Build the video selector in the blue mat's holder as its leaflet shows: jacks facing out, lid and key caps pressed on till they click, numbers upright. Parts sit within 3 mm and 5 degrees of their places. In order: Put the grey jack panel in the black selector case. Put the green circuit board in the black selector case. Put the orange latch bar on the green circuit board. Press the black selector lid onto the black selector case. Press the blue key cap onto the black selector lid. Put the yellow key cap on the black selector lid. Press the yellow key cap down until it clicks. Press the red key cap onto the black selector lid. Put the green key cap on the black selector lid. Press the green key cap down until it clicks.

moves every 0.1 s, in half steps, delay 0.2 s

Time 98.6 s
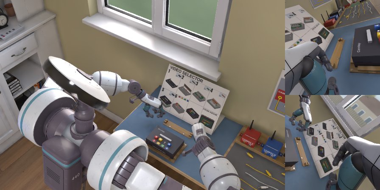C545 R570837508530588537488465593010t524537633i526580636m509554593e583776353 L510874580512597480402515515007t524462634i527422635m509445592e378792570

L478502534502560496500
L474502533504560496500
L476500536504560496500
L474500535504560496500e578486508
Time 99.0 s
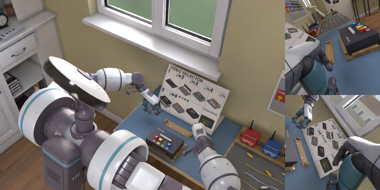C545 R571837508530588537488465593010t524537633i526580636m509554593e583776353 L506875588508598480417518553007t524462634i527422635m509445592e389795570

L476500536504560498500e584482507
L474500533506558499500e586478505
L476502532506558499500e588480501
L476500532506558499500e586474501
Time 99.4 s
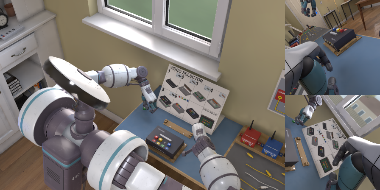C545 R570837508530588537488465593010t524537633i526580636m509554593e583776353 L501874594505598481446519582007t524462634i527422635m509445592e404793570

L479502526506556501500e582474501
L486502523506552501500e573478498
L490500519506544501500e561482494
L488504515506536501500e549490493
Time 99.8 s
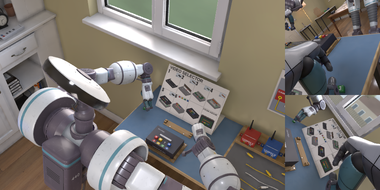C545 R571837508530588537488465593010t524537633i526580636m509554593e583776353 L497875600502599483481517597007t524462634i527422635m509445592e419788570

L486510515504524502500e537494492
L486520519e533500490
L489526513e523506490
Le508502497
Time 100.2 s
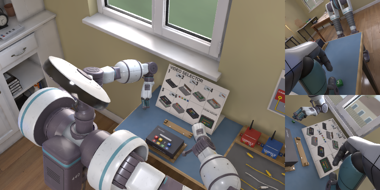C545 R571836508530588537488465593010t524537633i526580636m509554593e583776353 L495876603500599485503515599007t524462634i527422635m509445592e427787568

hold
hold
hold
L504514500500496500500t500502500i499498501
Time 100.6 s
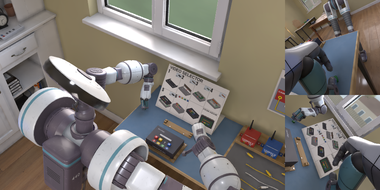C545 R571837508530588537488465593010t524537633i526580636m509554593e583776353 L494879604499599485503515599007t524462634i527422635m509445592e428788568

L508528499500494500500
L508534497
L506524499i500499500
hold
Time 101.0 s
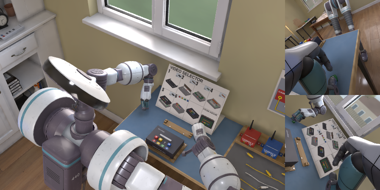C545 R570837508530588537488465593010t524537633i526580636m509554593e583776353 L494882604499599485500515599010t524463634i526420636m509445593e432790566

L498506500
hold
hold
hold
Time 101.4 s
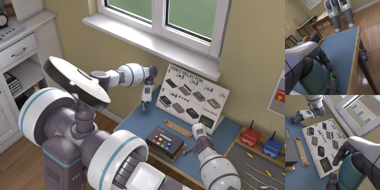C545 R571837508530588537488465593010t524537633i526580636m509554593e583776353 L495884604499599486500514599011t524464633i526420636m509445593e433790565

hold
Lt500498500i500502500
Lt500495500i501505500
Li501505500
Li501505500
Lt500498500i500505500
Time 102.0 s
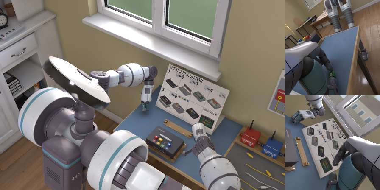C545 R570837508530588537488465593010t524537633i526580636m509554593e583776353 L495885604499599486500514599006t524461633i526423636m509445593e433791565

Lt500503500i500501500
Lt500499498i500503497m500500499
Lt501495497i501506496m500501496
L500496500t501491496i501508496
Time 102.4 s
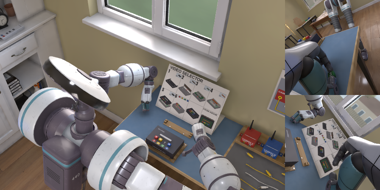C545 R571837508530588537488465593010t524537633i526580636m509554593e583776353 L495884604499599486500514599004t524461633i527426636m509445592e433791565

L502478496m500500496
L503460492500498498500t501491497i501508497m500500496
L504458482502486496500m500500496
L505468470503472494500m500500496
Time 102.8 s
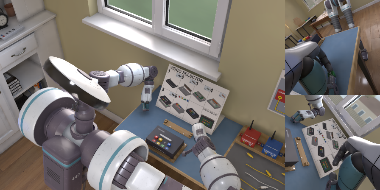C545 R571837508530588537488465593010t524537633i526580636m509554593e583776353 L495882603499599486500514599002t524459632i527428634m509446588e429789567

L509480457501456490500t501491496i502509496m500500496e373504521
L512484449501446486500
L514486441502442484500m500500496
L515486435502440482500
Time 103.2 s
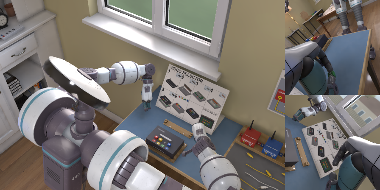C545 R571837508530588537488465593010t524537633i526580636m509554593e583776353 L497876597505599488480512597002t524459633i527428635m509446583e406789572

L517484433504440482500e369510488
L517484435504440482500m500498498e379502485
L519484434502440482500e395498483
L517488433502440484500e407498482
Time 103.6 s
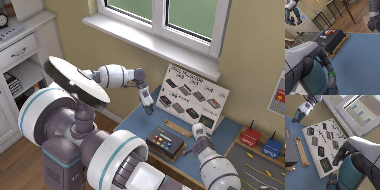C545 R570836508530588537488465593010t524537633i526580636m509554593e583776353 L501873585517598496444513582001t524459633i528428635m509446580e381791571

L519486440504444484500e425490488
L516486443504450484500e442484494
L513490451503456486500
L512490459503464488500
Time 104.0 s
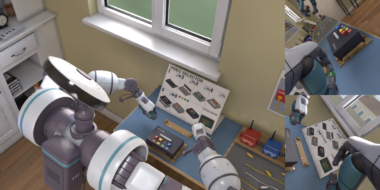C545 R570837508530588537488465593010t524537633i526580636m509554593e583776353 L504870573525597507418517555002t524459633i528428635m509444578e366788569

L514490463501468488500
L514494465501470490500e476550465
L514492461499466492500e476582447
L519490458496458496500
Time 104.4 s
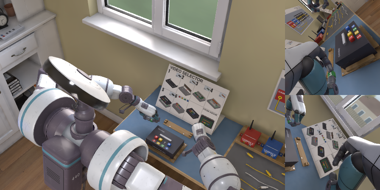C545 R571837508530588537488465593010t524537633i526580636m509554593e583776353 L507868565529595515409523533002t524459633i528428635m509444578e361791567

L521490452492450497500
L528488449490444499500
L528488447488442499500
L528488443488440499500
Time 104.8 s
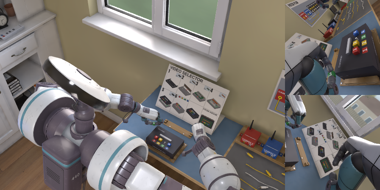C545 R570837508530588537488465593010t524537633i526580636m509554593e583776353 L510866556526595518403525506002t524459633i528428635m509444578e360812553

L526488442488438499500e556606405
L527490440488438501500
L528488443488440501500
L529490441486440500500
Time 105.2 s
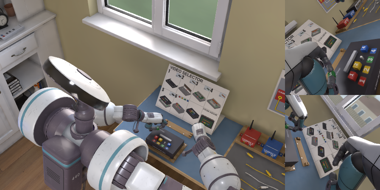C545 R570837508530588537488465593010t524537633i526580636m509554593e583776353 L515864544519597516409524465002t524459633i528428635m509444578e369832535

L526490442488442501500
L521492450488446503500e592556415
L519496458490452503500
L516500467492460503500
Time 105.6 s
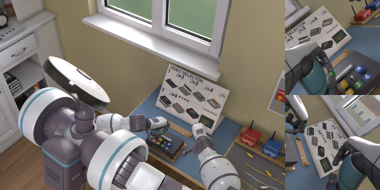C545 R571837508530588537488465593010t524537633i526580636m509554593e583776353 L520863533514598513430519431002t524459633i528428635m509444578e385847515

L513506473494470503500
L508518479498484504500
L508526483
L505520488
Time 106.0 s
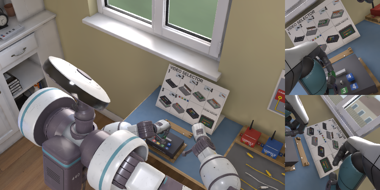C545 R571837508530588537488465593010t524537633i526580636m509554593e583776353 L522863527510599509449513415002t524459633i528428635m509444578e395852505

L502508496
hold
hold
hold
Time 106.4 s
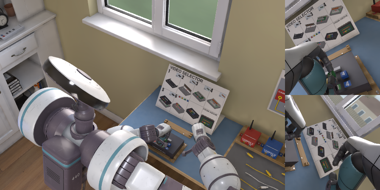C545 R571837508530588537488465593010t524537633i526580636m509554593e583776353 L523866525509599510450513414002t524459633i528428635m509444578e396852504

L500502500
L500504500500500502500
L500508498
L502508498502500504500
L502508498
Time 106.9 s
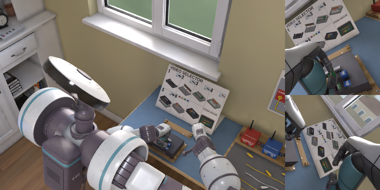C545 R570837508530588537488465593010t524537633i526580636m509554593e583776353 L523867525508599510450512415002t524459633i528428635m509444578e396852504

L502508500
L500510500t502490496i501508496
L498510500e493498507
L498510500e493498507
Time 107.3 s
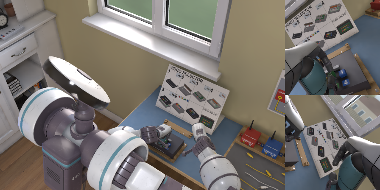C545 R571837508530588537488465593010t524537633i526580636m509554593e583776353 L523869525507599510449512415002t524459633i528428635m509444578e396852503

L500510502e494498503
L500508500e496502498
hold
hold
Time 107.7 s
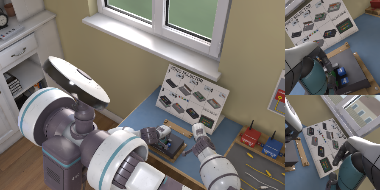C545 R570837508530588537488465593010t524537633i526580636m509554593e583776353 L523871525507599510450512415002t524459633i527428635m509444578e396852504

hold
hold
L502504500
L502510500
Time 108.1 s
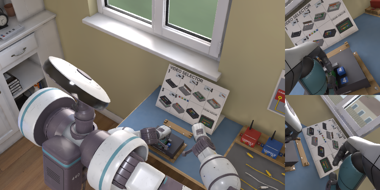C545 R571837508530588537488465593010t524537633i526580636m509554593e583776353 L523871525507599510449512415002t524459633i527428635m509444578e395852504

L500512498
L500514498
L500516500
L500518500498502502500
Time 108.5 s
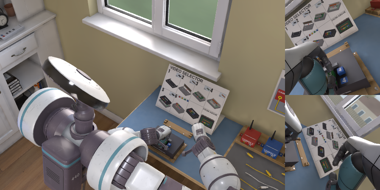C545 R570836508530588537488465593010t524537633i526580636m509554593e583776353 L523871525507599511450513415002t524459632i527427635m509444578e395852504

hold
Lt501491497i502509497
hold
hold
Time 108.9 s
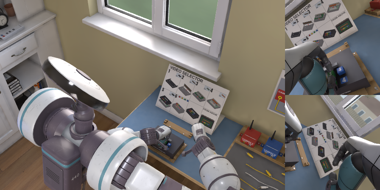C545 R570837508530588537488465593010t524537633i526580636m509554593e583776353 L523871525508599511449513415002t524459632i527427634m509444578e395852504

hold
L502520498
hold
L502522498
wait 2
L502514498
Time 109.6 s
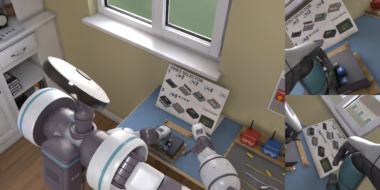C545 R570836508530588537488465593010t524537633i526580636m509554593e583776353 L523871525508599511449514415002t524459632i528427634m509444578e394852504

L502506498
L502496498
L502490500
L500490500
L500494500
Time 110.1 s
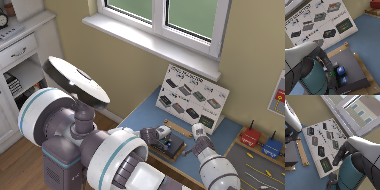C545 R571837508530588537488465593010t524537633i526580636m509554593e583776353 L523871525507599510449512415002t524459633i528428635m509444578e395852504

hold
L500500500
hold
Lt500496498i500505498
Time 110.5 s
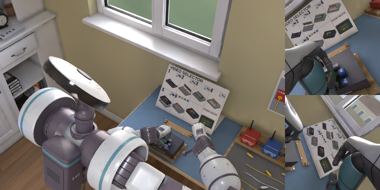C545 R571836508530588537488465593010t524537633i526580636m509554593e583776353 L523869525507599510449512415002t524459633i528428635m509444578e396852504

Lt500500499i500501500
Lt500501500i500499500
hold
Lt500501500i500499500
Li500499500
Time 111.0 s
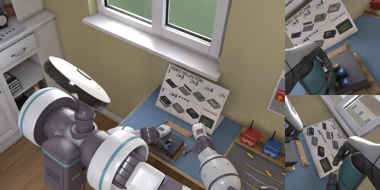C545 R571836508530588537488465593010t524537633i526580636m509554593e583776353 L523869525507599510449512415004t524460633i528427636m509444578e396852504

Lt501505500i500495499m500500501
Lt501505500i499493499m500501506
Lt500503500i498495499m500501507
Lt499499500i498498500m500500507
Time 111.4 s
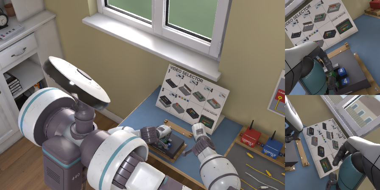C545 R571836508530588537488465593010t524537633i526580636m509554593e583776353 L523869525507599510449512415008t524463633i528423635m509444579e396852504

Lm500500507
Lt500499500m500500507
Lm500501506
L498500498
